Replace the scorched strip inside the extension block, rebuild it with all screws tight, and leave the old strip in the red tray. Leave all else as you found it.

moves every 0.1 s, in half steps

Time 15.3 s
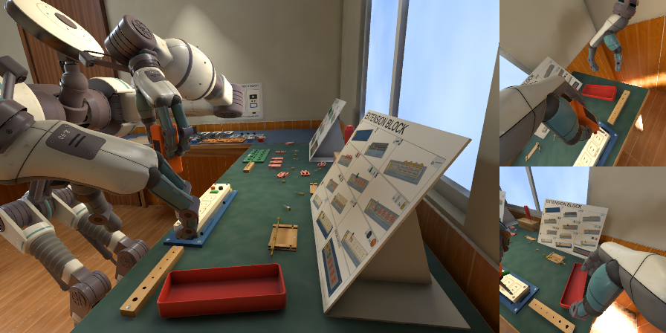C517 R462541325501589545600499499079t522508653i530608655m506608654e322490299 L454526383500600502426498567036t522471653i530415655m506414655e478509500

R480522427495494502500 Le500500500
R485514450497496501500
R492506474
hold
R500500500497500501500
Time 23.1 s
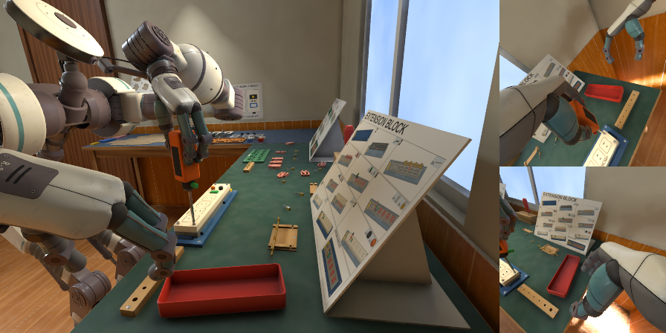C517 R458544313499591542600500502079t522508653i530608655m506608654e321492299 L463530381499600502425498566036t522471653i530415654m506414654e478511502

hold
hold
hold
hold
hold
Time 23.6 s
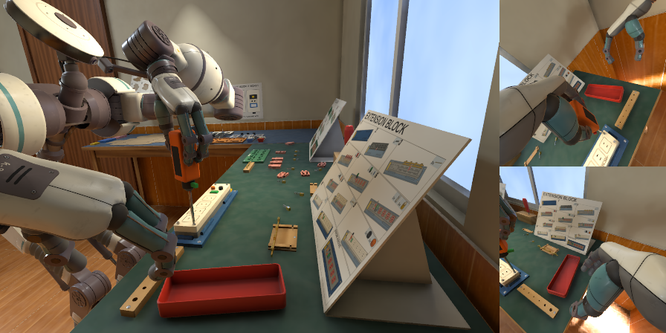C517 R458545313499591542600500502079t522508653i530608655m506608654e321492299 L463530381499600502425498566036t522471653i530415654m506414654e478511502

L500516500
hold
hold
hold
hold
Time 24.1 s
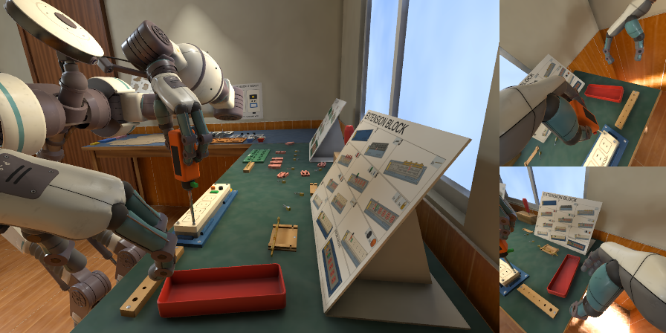C517 R458544313499591542600500502079t522508653i530608655m506608654e321492299 L463530381499600502425498566036t522471653i530415654m506414654e478511502

hold
hold
hold
hold
hold
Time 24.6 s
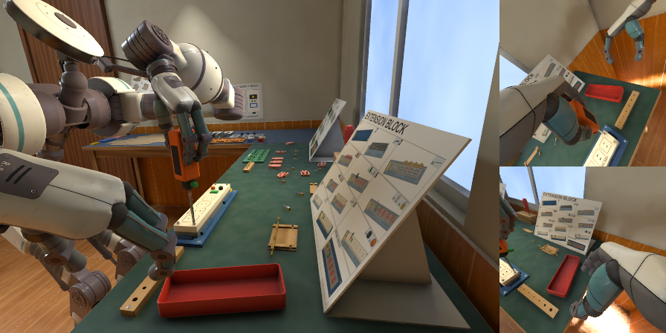C517 R458544313499591542600500502079t522508653i530608655m506608654e321492299 L463529381499600502425498566036t522471653i530415654m506414654e478511502

hold
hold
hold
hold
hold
